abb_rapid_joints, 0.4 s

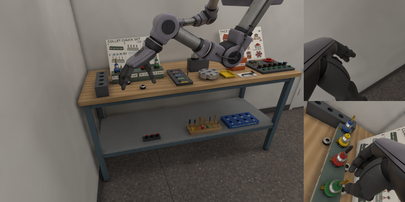R joints -26 46 126 16 -64 45, 374 -420 1037, -3 1 -100, 97 -24 -3, 22, tips 15 28 124, 22 65 125, 5 65 126, -11 40 63, -27 38 57. L joints 20 -3 102 -3 -85 -1, 569 255 1085, 0 0 -100, -100 0 0, 96, tips 15 12 123, 26 -105 124, 5 -106 125, -16 -106 122, -40 -102 103. Torso joints 635. Base. Camera 612 882 1357, -12 -86 -49, -98 17 -5
T_ROB_R: MoveAbsJ [-26.1,46.0,125.9,16.2,-63.6,44.5], vmax, fine, tool0;
T_ROB_R: g_MoveTo 22.0;
T_ROB_R: Set_thumb [14.8,27.6,124.5];
T_ROB_R: Set_index [22.0,64.7,125.3];
T_ROB_R: Set_middle [5.0,64.6,125.5];
T_ROB_R: Set_ring [-11.4,40.3,62.8];
T_ROB_R: Set_little [-27.1,37.8,57.1];
T_ROB_L: MoveAbsJ [20.0,-2.8,101.6,-2.7,-84.6,-0.6], vmax, fine, tool0;
T_ROB_L: g_MoveTo 96.0;
T_ROB_L: Set_thumb [15.0,12.0,123.1];
T_ROB_L: Set_index [25.9,-105.4,124.4];
T_ROB_L: Set_middle [5.0,-106.2,125.3];
T_ROB_L: Set_ring [-16.1,-106.3,121.7];
T_ROB_L: Set_little [-39.7,-102.0,103.2];
Set_torso [635.1];
Set_base [0.0,0.0,0.0];

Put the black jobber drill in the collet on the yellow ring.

T_ROB_R: MoveAbsJ [-26.2,46.9,126.5,16.7,-63.9,45.3], vmax, fine, tool0;
T_ROB_R: g_MoveTo 26.0;
T_ROB_R: Set_thumb [14.8,26.2,124.4];
T_ROB_R: Set_index [22.4,67.8,125.3];
T_ROB_R: Set_middle [5.0,67.4,125.5];
T_ROB_R: Set_ring [-11.4,40.3,65.8];
T_ROB_R: Set_little [-27.3,37.3,58.5];
Set_base [0.0,-0.2,0.0];
